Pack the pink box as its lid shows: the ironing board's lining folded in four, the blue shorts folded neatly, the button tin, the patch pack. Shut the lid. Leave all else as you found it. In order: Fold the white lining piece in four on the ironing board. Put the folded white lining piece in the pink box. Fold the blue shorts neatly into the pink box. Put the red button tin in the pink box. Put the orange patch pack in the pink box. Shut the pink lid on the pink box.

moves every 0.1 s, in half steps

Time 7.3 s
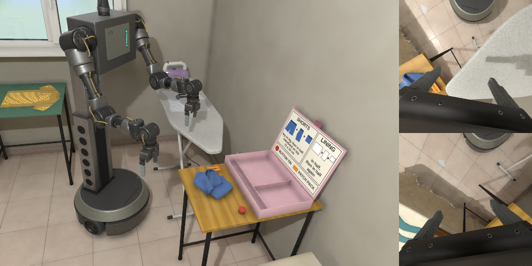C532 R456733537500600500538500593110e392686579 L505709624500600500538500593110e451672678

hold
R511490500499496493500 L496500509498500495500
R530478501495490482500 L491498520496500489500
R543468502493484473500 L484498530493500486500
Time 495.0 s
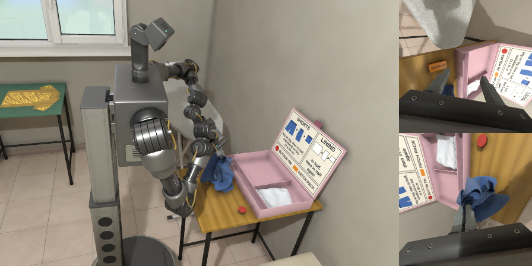C532 R544698531549580534434560455004e498712464 L541715586567574500574433502070e491643651

R511448505508496488500e532488501 L505488518502506486500e365578542
Re555484475 L504488511502502490497e424542518
R503494497503498499500e573480454 Le469516506
Re578476454
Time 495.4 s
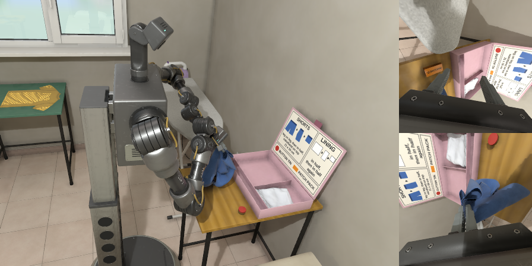C532 R545692532553576538438565455004e509709460 L541714589572570500570428500070e474653656

R503500499e575468460
R499500502500500500500e577460467
Re572456471
R500492500501500498500e569454479 L500500500498502499500
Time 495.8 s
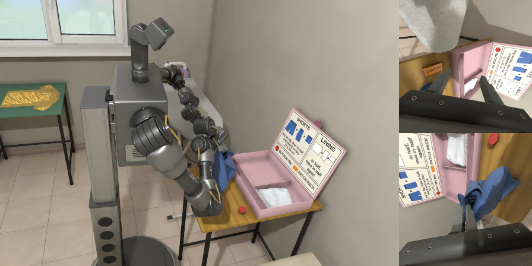C532 R546692532553576538438565456004e526700453 L542714589572569499569428500067e474653656

R508464501505496494500e551460495 L503498503499506493500
R515438505510494487500e535470505 L507496514500508487500
R520420509515492482500e531474505 L507496519499508482500
R524416509516492479500e526476501 L510494518500506480500e433548494
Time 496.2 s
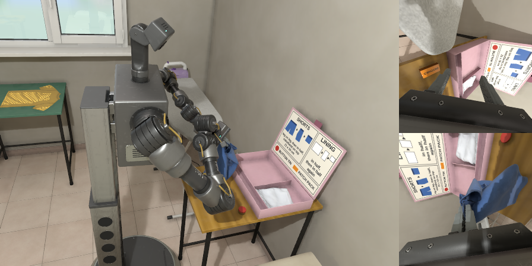C532 R549681532557569545445572458004e534693452 L543714590576564495564423497067e461659657

R530416507519490478500e523480497 L511496514501506478500e445542490
R531418503519490478500 L512498512498506479500
R531418503520490480500 L511498509498504479500
R531416505520492480500 L509500509498504479500
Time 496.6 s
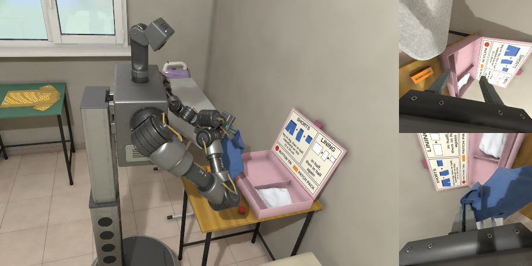C532 R555663534562553557460585465004e538689453 L545713593584553491553415495067e452666656

R527416508519492478500 L508500510499506482500
R528416506519492478500 L508498510499506482500
R529428504517494481500 L506500505498506481500
R529438504516496483500 L502500501497506483500
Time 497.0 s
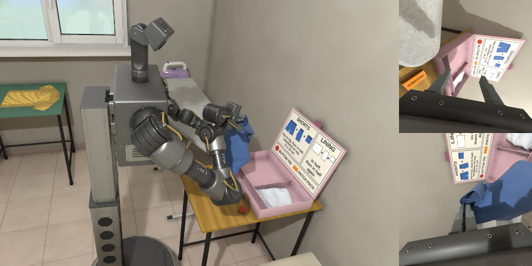C532 R561646535565536567475593474003e540687456 L547713595590541487540409494067e449668655

R531440505516498485500 L500500500498504486500
R528440506516498485500e502492525 L498500499498504486500
R528440506516500485500e498492534 L498500499497506483500
R530442507516500485500e488498551 L500500500497506483500
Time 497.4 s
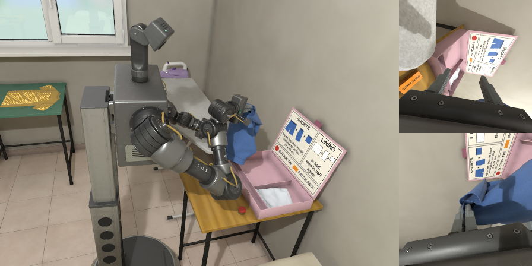C532 R567634536567522571485598484003e540686462 L547713595594530483530405495067e446670654

R530440507516498485500e475498574 L500500500498506486500
R528444506515498487500 L500498500498506486500
R518466504
R506490501503502497500
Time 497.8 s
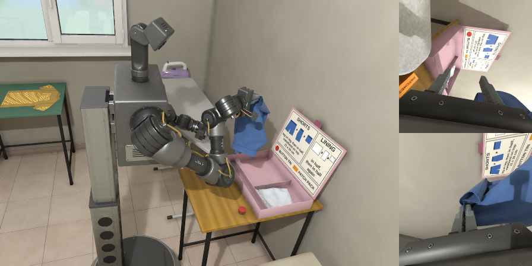C532 R572623538567510574493600493003e535685478 L547713595595521479521402496067e445671653

hold
hold
hold
hold
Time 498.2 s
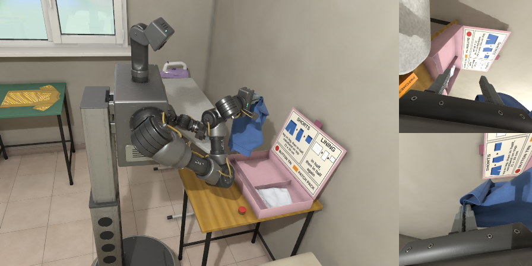C532 R572623537567509573494600493003e535685478 L547713594595521479521402496067e445671653

L497500501
R497498501 L497500501
hold
hold
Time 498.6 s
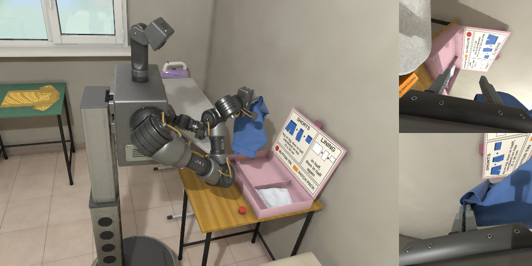C532 R572623538567509573494600493003e535685477 L546713595595521479521402496067e445671653

hold
hold
L500498500
R498490499e500490500 L500490500e500490500
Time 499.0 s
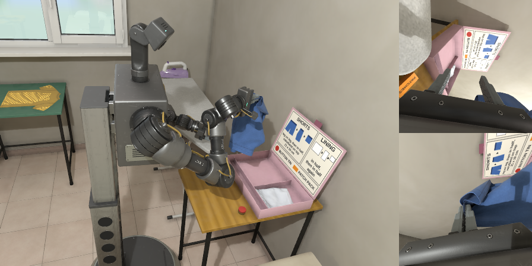C532 R572623538567509573494600493003e535685477 L546713595595521479521402496067e445671653

R499474497e500474500 L500474500e500476500
R499458497e502460501 L498458499e500462500
R498446499e510450498 L498448499e499454502
R498448499e508450497 L500450500e501454503
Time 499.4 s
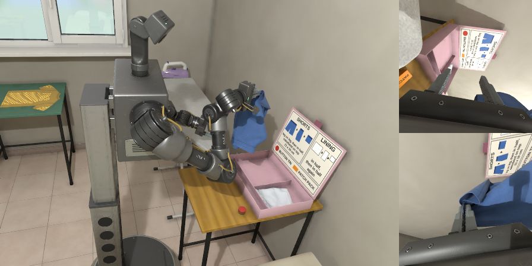C532 R572615537567509573494600493003e536677477 L546705595595521479521402496067e445664654

R498454499e503456499 L500454500e502456501
R500458500e499460502 L500458500e500460500
R500460500e499460502 L500460500e500462500
R498460499e497462501 L498462499e501462498
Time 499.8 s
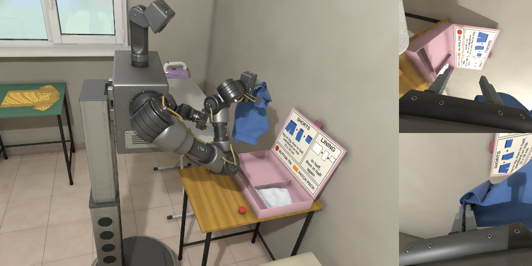C532 R572606538567509573494600493003e537668477 L546696595595521479521402496067e445655654

R498462499e492464503 L498464499e501462498
R498474499e484474506 L501476498e502470496
hold
L500498500
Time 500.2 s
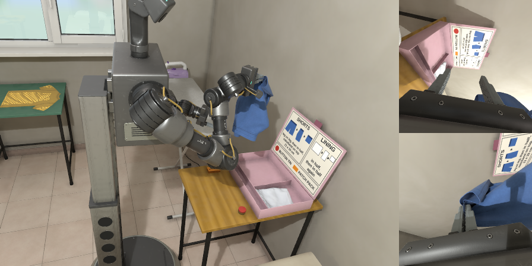C532 R572601537567509573494600493003e535662477 L546691595595521479521402496067e445649653

hold
L500498500
hold
hold
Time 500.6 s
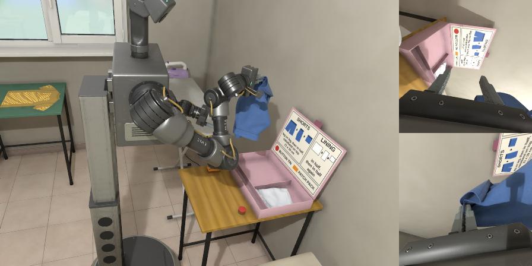C532 R572601538567509573494600493003e535663477 L546691595595521479521402496067e445649653

hold
hold
hold
hold
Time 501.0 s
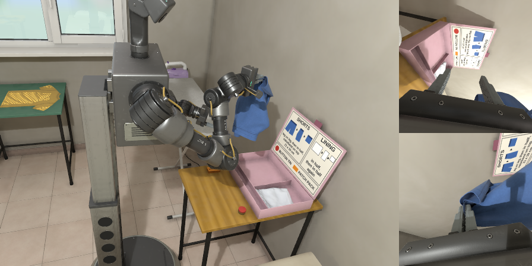C532 R572601538567509573494600493003e535663477 L546691595595521479521402496067e445649653

hold
hold
hold
hold
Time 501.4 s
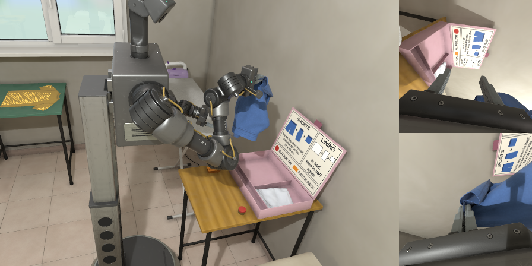C532 R572601538567509573494600493003e535663477 L546691595595521479521402496067e445649653

hold
hold
hold
hold
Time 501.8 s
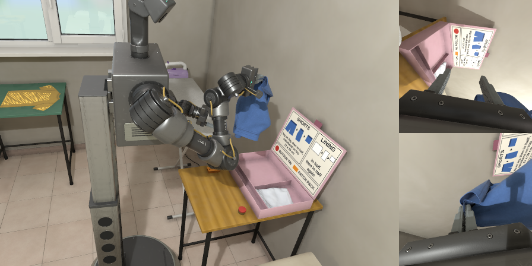C532 R572601538567509573494600493003e535663477 L546691595595521479521402496067e445649653

hold
hold
hold
hold
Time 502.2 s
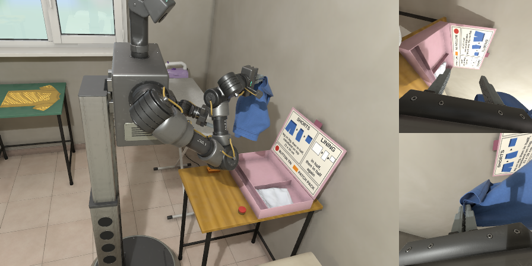C532 R572601538567509573494600493003e535663477 L546691595595521479521402496067e445649653

hold
hold
hold
hold
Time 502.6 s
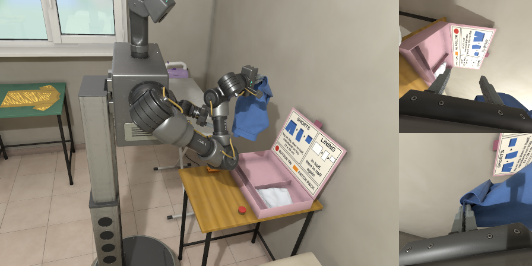C532 R572601538567509573494600493003e535663477 L546691595595521479521402496067e445649653

hold
hold
hold
hold
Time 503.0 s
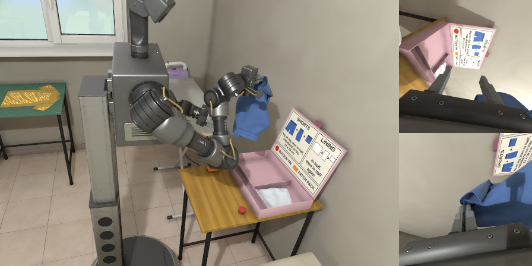C532 R572601538567509573494600493003e535663477 L546691595595521479521402496067e445649653

hold
hold
hold
L508496497499514497500
L514494493496526494500
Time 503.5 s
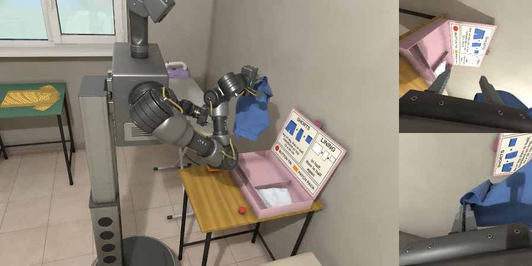C532 R572601537567509573494600493003e535663477 L547690594594520473519402495067e445648654

L516492494496532494500
L515492496496534494500
L515492496496534494500
L513494495496534494500
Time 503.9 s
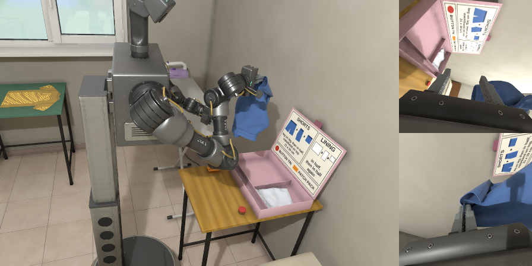C532 R572601538567509573494600493003e535663477 L551689593586514450513401494067e448643656

L513494495495532496500
L513492495495532496500
L513492495496532494500
L513492495496534494500
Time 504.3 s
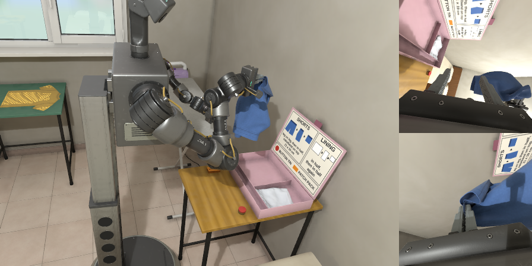C532 R572601538567509573494600493003e535663477 L554688592572509431507400495067e453641657

L511494494496534494500
L512494497496532494500
L513492495496532494500
L511492496497530497500
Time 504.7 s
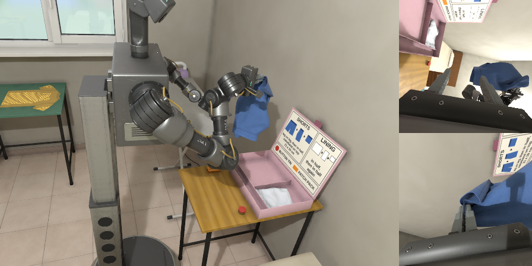C532 R572601538567509573494600493003e535663477 L556686591554504416502400497067e462642655

L506496496499518497500
hold
L498498499500502500500
L497498501
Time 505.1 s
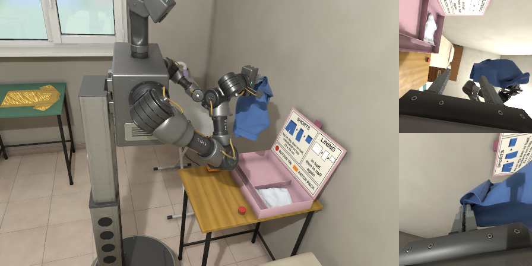C532 R572601538567509573494600493003e535663477 L557686591549503413501400497067e466642654

hold
hold
hold
L501500498
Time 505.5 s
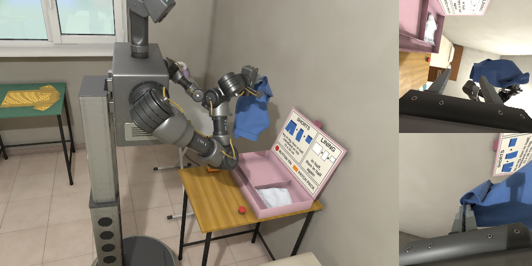C532 R572601538567509573494600493003e535663477 L557686591549503413501400497067e466642654

hold
hold
hold
hold
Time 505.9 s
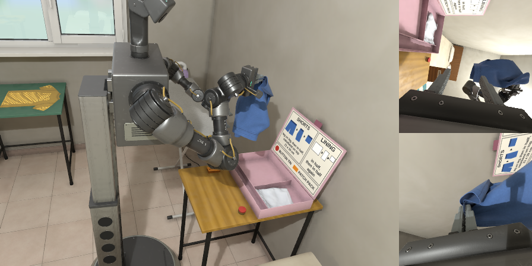C532 R572601538567509573494600493003e535663477 L557686591549503413501400497067e466642654

hold
hold
hold
hold
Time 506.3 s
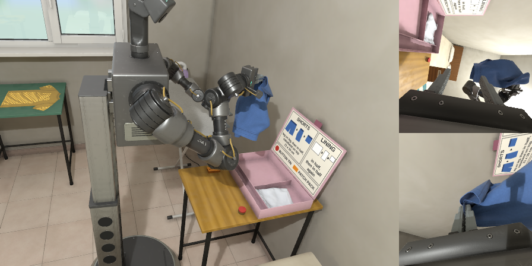C532 R572601538567509573494600493003e535663477 L557686591549503413501400497067e466642654

hold
hold
hold
hold
hold
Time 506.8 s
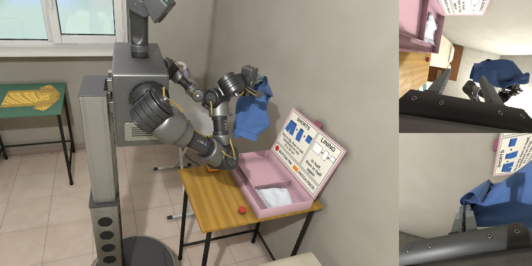C532 R572601538567509573494600493003e535663477 L557686591549503413501400497067e466642654

hold
hold
hold
hold
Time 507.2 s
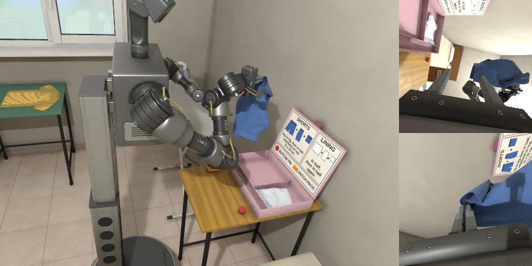C532 R572601538567509573494600493003e535663477 L557686591549503413501400497067e466642654

hold
hold
hold
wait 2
R499492502501498498500 L507492479488504497500
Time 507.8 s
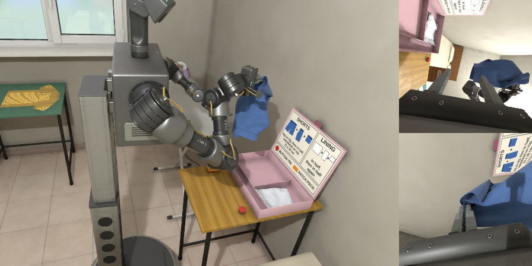C532 R572601538567509573494600493003e535663477 L557686591549502413501400498067e466642654

R497486503503494499500 L512486459476510494503
R496484505503492499500 L515484452473512492500
R498484505503494499500 L516484455473512492500
R495482506501494498500 L514482454473512492500
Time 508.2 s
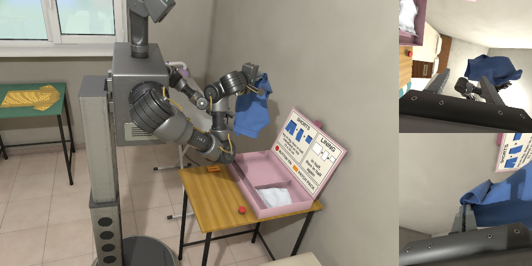C532 R571597539564507577495600494003e533661484 L560682581540482410497402518070e472651646

R494480504501492498500 L513482453473514492500
R494480504503492499500 L514482454473514492500
R496482505503494499500 L514484454470512493504
R498484505500494500500 L514484456470512493500
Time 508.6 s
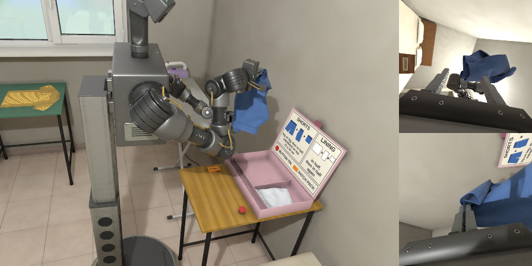C532 R570594540559506580496600495003e533657489 L563679572530462413494408538074e478662634

R496484505500492500500 L513484457473512492500
R496482505503492499500 L515484456473512492500
R496482505503494499500 L515484456472512494503
R496482505503494499500e513480506 L513484457472512494500
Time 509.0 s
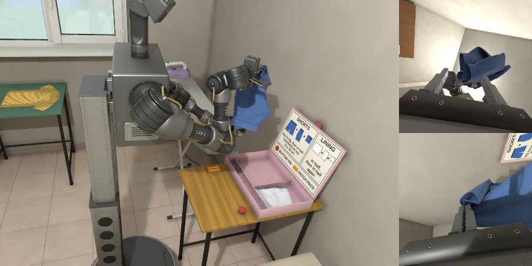C532 R570590541555505583497600496003e533654493 L566675563520443420494418557077e486671619

R494482504501492498500e518478499 L513484457473512492500
R494482504501492498500e517478501 L515484458473514492500
R496482505501494498500e514478502 L515484458473514492503
R496482505503494499500 L515486458473512492500
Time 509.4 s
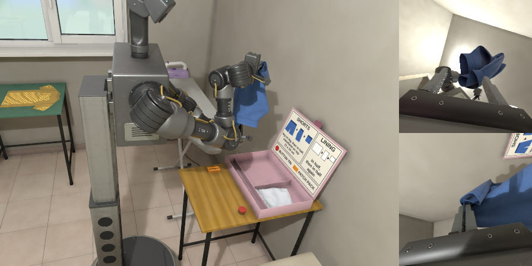C532 R569587542551504586498600496003e536649493 L569673554509428432496431572080e495674601

R496482505503492499500 L515484458473512492500
R494482504503492499500 L515486458472512494500
R496484505500494500500 L512488464475510497500
R497490501500496500500 L506492476
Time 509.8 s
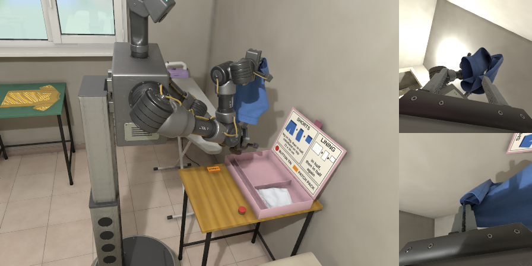C532 R568583543547504588498600497003e537645496 L572670546502416446501446584080e508669579

L502496490496502500503
hold
hold
hold
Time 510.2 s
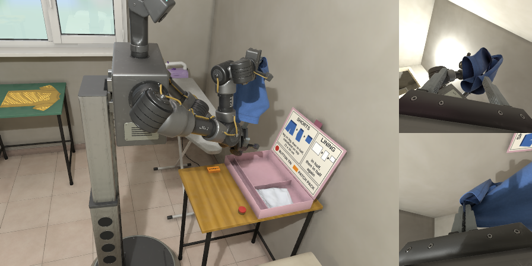C532 R568583544546504589498600497003e537645496 L571670546502416447501447585083e510667576

hold
hold
hold
hold
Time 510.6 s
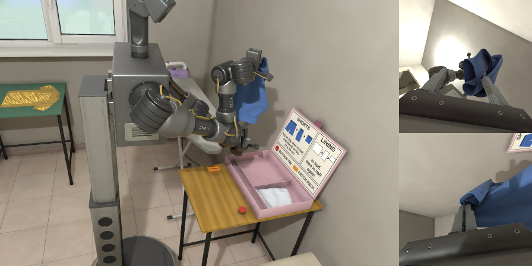C532 R568583543546503589498600497003e537645496 L572670546502416446501446584083e510667576

R500498500
hold
R501500498
hold
